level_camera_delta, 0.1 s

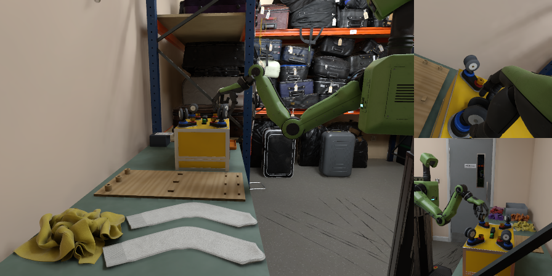R 70 115 1162, -23 97 0, -91 -21 34, 55, tips 15 11 124, 24 81 125, 5 81 125, -10 42 61. Base. Camera 391, 0 20 98, 100 0 0

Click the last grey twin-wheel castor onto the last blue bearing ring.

R500498500500500500501t500499500i500500500m501500500r500499504 B500500500
